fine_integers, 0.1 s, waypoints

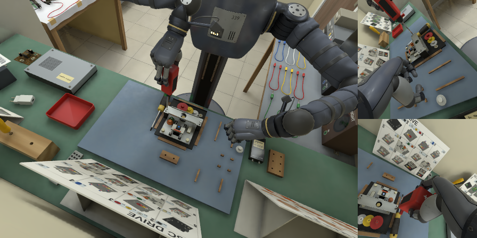R 427 -137 248, -1 3 -100, 96 -30 -2, 37, tips 16 20 124, 23 72 125, 6 72 125, -10 43 56, -22 42 51. L 492 143 110, 0 0 -100, 8 100 0, 10, tips 18 -29 107, 18 -65 108, 6 -44 74, -10 -40 66, -21 -39 60. Camera 869 -32 708, -54 -6 -84, -26 96 10
42657,-13713,24774,-25024,-18444,-128,3683,1595,2015,12419,2342,7195,12521,645,7200,12507,-979,4317,5597,-2178,4155,5087,49165,14334,10988,1219,31383,-6,1032,1765,-2905,10656,1801,-6497,10793,632,-4376,7411,-959,-4039,6592,-2089,-3909,5984

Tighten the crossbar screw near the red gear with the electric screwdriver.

42658,-13702,24198,-25026,-18440,-130,2097,2094,6720,10319,2073,4689,11720,567,4903,11610,-985,4324,5652,-2178,4155,5183,49120,14344,11015,1242,31397,52,1112,1763,-2822,10692,1819,-6506,10783,633,-4388,7360,-970,-4177,6433,-2143,-3915,5897
